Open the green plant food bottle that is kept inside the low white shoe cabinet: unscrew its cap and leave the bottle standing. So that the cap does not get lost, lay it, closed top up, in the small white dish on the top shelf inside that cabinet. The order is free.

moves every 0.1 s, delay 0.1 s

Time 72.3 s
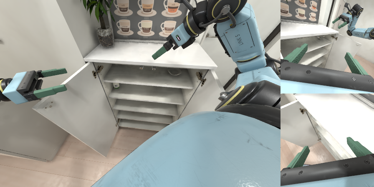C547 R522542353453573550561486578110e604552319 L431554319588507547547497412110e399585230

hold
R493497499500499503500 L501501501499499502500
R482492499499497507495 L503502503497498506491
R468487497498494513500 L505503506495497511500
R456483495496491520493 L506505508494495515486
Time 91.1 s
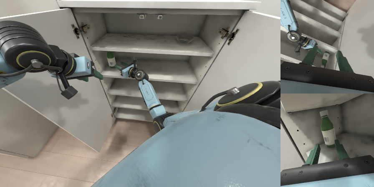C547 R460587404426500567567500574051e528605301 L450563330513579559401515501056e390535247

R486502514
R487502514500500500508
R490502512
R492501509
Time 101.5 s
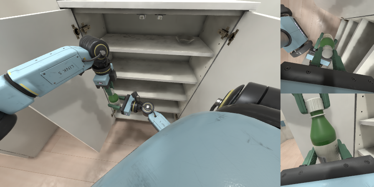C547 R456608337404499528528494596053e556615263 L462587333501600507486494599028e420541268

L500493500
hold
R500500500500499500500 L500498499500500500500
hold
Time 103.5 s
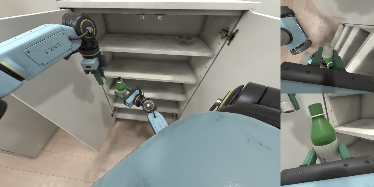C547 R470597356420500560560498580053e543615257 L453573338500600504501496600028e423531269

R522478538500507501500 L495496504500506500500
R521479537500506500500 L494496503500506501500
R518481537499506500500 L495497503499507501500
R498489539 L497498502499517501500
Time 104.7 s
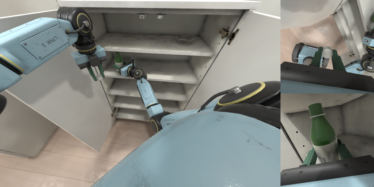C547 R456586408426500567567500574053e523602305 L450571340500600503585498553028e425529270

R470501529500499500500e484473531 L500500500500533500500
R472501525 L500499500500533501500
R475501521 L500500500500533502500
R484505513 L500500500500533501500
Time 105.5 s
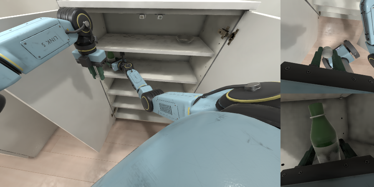C547 R441588423426500567567500574069e514587319 L450571340500600503596500471028e424528269

hold
hold
hold
R507500493
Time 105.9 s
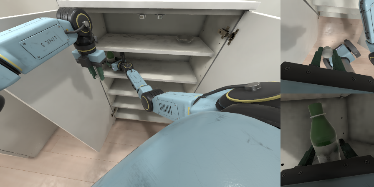C547 R441588423426500567567500574069e514587319 L450571340500600503596501471028e424528269

R515500486
R522500480
R524499477
R525500475
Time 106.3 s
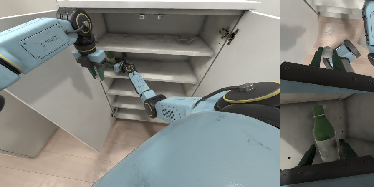C547 R448588417426500567567500574069e521597311 L450571340500600503596501471028e424528269

R526500473e513523471
R527499469500500501500
R528499465500501501500
R530499463
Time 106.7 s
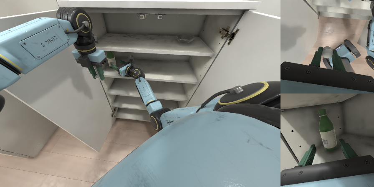C547 R459588404426500567567500574069e528607296 L450571340500600503596500471028e425528269

R530500463500501500500
R530500462500501500500
R530499462
R529499462500501501500
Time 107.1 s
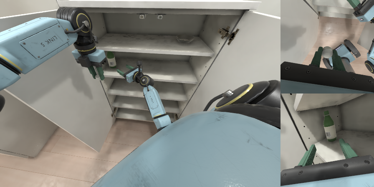C547 R472588387427501569569500573069e536614280 L450571340500600503596500471028e424528270

R526498464500500500500e517506463
R511492467499494498500e513503480
R496485470497488497497
R488481472496485496500 L500500501
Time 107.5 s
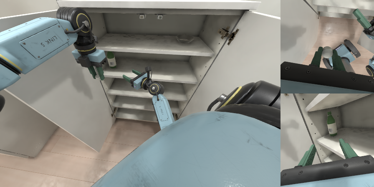C547 R480586372424503565565500576069e542615270 L450571340500600503596501471028e424528270

R486479471496484495497
R485478468497485494500
R484480466497486494494
R482482463497487493500
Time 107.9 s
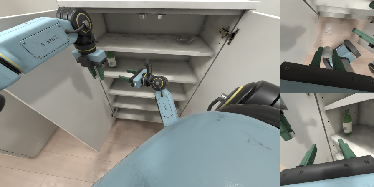C547 R474577358412513547547500588058e544615277 L450571340500600503596501471028e425528270

R481483461498488491494
R479485463499490491500
R478489467499492492500e483496513
R479493479500495494500
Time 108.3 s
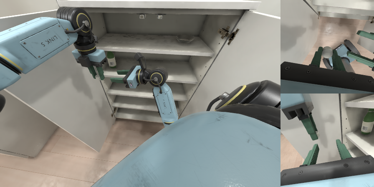C547 R465570342409525532532498595051e540613284 L450571340500600503596501471028e425528270

R482496491500498497500
R490498498500499499500
hold
R500500500
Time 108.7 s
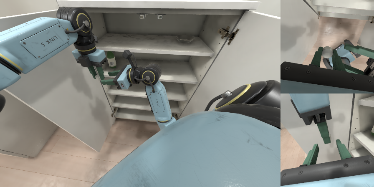C547 R459568338409529529529497596051e536612286 L450571340500600503596501471028e425528270

hold
R499500500
R494500502
R488501503
R485501504
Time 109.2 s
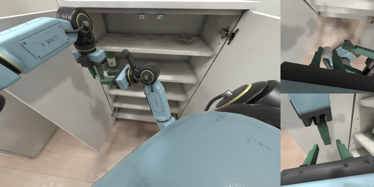C547 R456569339409529529529497596051e535612287 L450571340500600503596501471028e425528270

R485500505
R485500505
R485501505
R485500504
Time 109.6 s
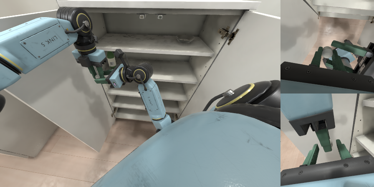C547 R450569341409529529529497596051e531611289 L450571340500600503596501471028e425528270

R487500503
R492501502
hold
hold
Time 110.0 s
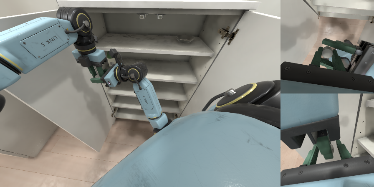C547 R446569342409529529529497596051e528610289 L450571340500600503596501471028e425528270

R500500500500500500496
hold
R500500500500500500496
hold
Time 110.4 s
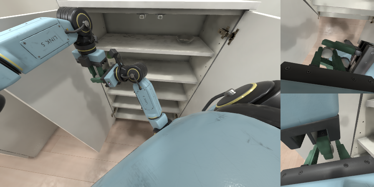C547 R446569342409529529529497596044e528610289 L450571340500600503596501471028e425528270

R500500500500500500496
hold
R500500500500500500496
hold
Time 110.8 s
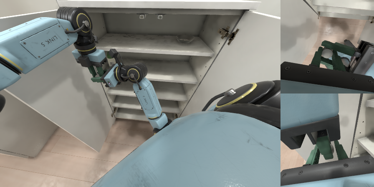C547 R446569342409529529529497596036e528610289 L450571340500600503596501471028e425528270

R501500500500500500496
hold
R500500500500500500496
hold
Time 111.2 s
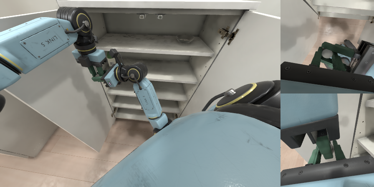C547 R446569342409529529529497596029e528610289 L450571340500600503596501471028e425528270

R499500500500500500496
hold
R500500500
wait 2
R500499500 L501499500
R500495500e497495499 L500495500e499497500
R500490500e497489498 L500490500e499491500
R499485500e499484499 L500486500e499485500
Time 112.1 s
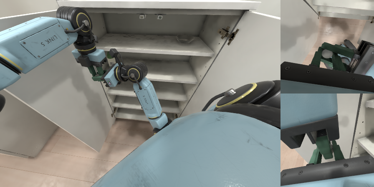C547 R446568342409529529529496596029e528609289 L450570340500600503596501471028e425527270

R499481500e500481500 L500482500e499481500
R500477500e499478502 L500477500e499478500
R500474500e497477503 L501474500e500476500
R500476500e498478503 L501476500e500478500
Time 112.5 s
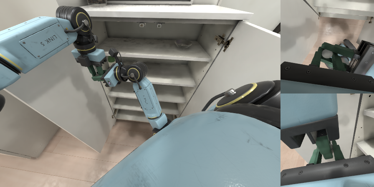C547 R446568342409529529529496596029e527608290 L450570340500600503596501471028e425526270

R500478500e499479501 L500479500e499480500
R499479500e499479500 L500480500e499480500
R499479500e499479500 L500479500e499479500
R500480500e500479500 L500480500e499480500
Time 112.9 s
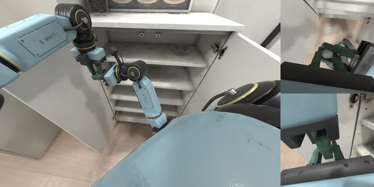C547 R446567342409529529529496596029e527608290 L450569340500600503596501471028e425526270

R500480500e500479500 L501480500e499480500
R500479500e500479501 L500479500e499479500
R499480500e500479500 L500480500e499480500
R499480500e500479500 L500480500e499480500
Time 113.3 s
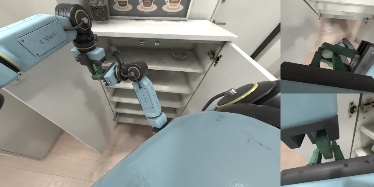C547 R446567342409529529529496596029e527608290 L450569340500600503596501471028e425526270

R500479500e499479500 L500480500e499480500
R500478500e499479501 L501479500e499479500
R500480500e500480500 L500481500e499480500
R500482500e500480499 L500482500e499481500
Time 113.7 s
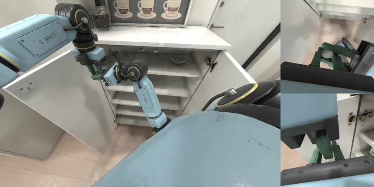C547 R446567342409529529529496596029e527608290 L450569340500600503596501471028e425526270

R499480500e499480500 L500481500e499481500
R499479500e499479501 L500480500e499480500
R500479500e500479501 L501480500e500480500
R500479500e500479500 L501480500e500480500
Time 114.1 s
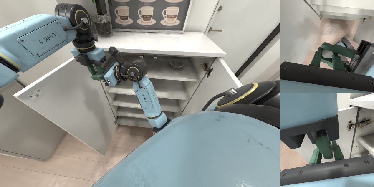C547 R446567342409529529529496596029e527608290 L450569340500600503596501471028e425526270

R500481500e500480499 L501481500e499481500
R499484500e501481497 L500484500e499483500
R499489500e502484496 L500490500e498487500
R499494500e501491498 L500495500e499492500
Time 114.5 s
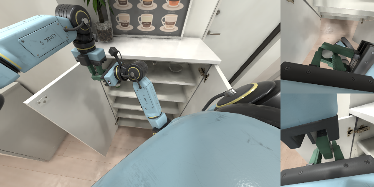C547 R446568342409529529529496596029e528609289 L450570340500600503596501471028e424527270

hold
hold
hold
hold
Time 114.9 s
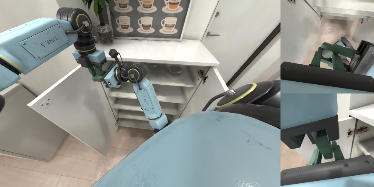C547 R446569342409529529529497596029e528610289 L450571340500600503596501471028e424528269

R500499500
L501500501500500500518
hold
L500500500
hold
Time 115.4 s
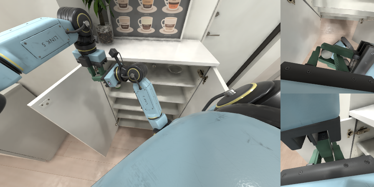C547 R446569342409529529529497596029e528610289 L450571340500600503596501471046e425528270

R500502500 L499494500
R500504500 L500484500
R502505500 L500476499502500500505
R503505500 L499474498503500500500
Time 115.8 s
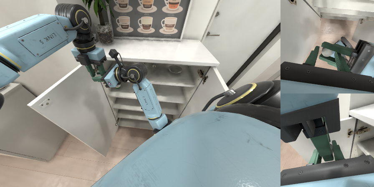C547 R446570342409529529529497596029e529610288 L450567340500600503596501471046e425525269

R509506500500502500500 L496480498507500499506
R519507502499504500500 L495491498512500499500
R530509507499508501500 L494500496514500498500
R538514513499513502500e521509472 L496502496513501498500
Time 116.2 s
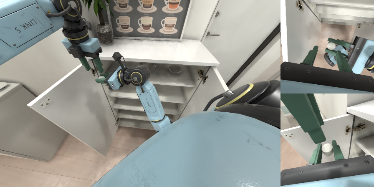C547 R452573343410529532533497594029e535613284 L449560339501599517596504472053e414525264

R544518517499517503500 L496501497513500498503
R545519519499519503500 L496501497512500498500
R546519520499519503500 L496501497511500499500
R547519519499519503500 L496501498510500499500
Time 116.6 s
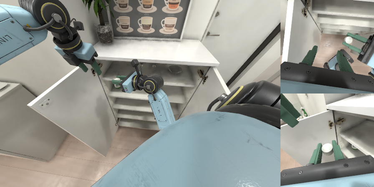C547 R471580350420526553556501583029e544615269 L447561338504594535596506472056e403528258

R548519519500519503500 L497500499508500499503
R550517518500518503500 L497500499507500499500
R552515518500518504500 L498500499506500499500
R553514517500518504500 L499500499504500499500
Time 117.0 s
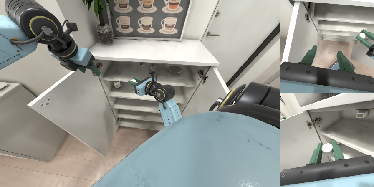C547 R493588358436523573576505565029e549615255 L445561337505588547596508473059e398531254

R553513516500517504500 L499500499503500500500
R554512515500516504500
R553510514501515504500
R553510514501515504500 L499500500
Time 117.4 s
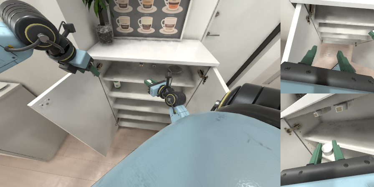C547 R516594364454519587589510545029e553613248 L445561337506587550596509473059e397531253

R546508512501513503500
R535506509500510502500
R521504505500507501500
hold
